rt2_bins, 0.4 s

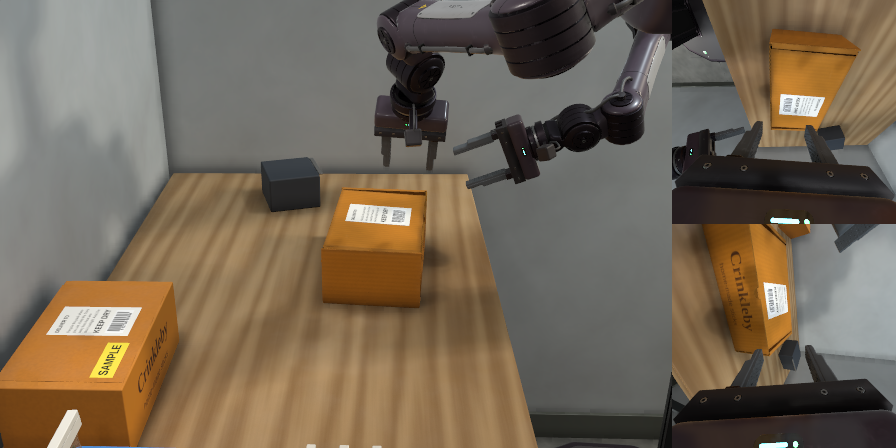R 345 -143 955, 92 -1 -38, 38 -1 92, 60. L 447 9 1023, 5 -47 -88, 100 -2 6, 60. Base. Camera 411 1287 1501, 11 -90 -42, -99 -12 -2

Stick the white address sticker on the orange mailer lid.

0 127 127 130 128 128 128 117 128 129 130 128 128 128 117 128 128 128
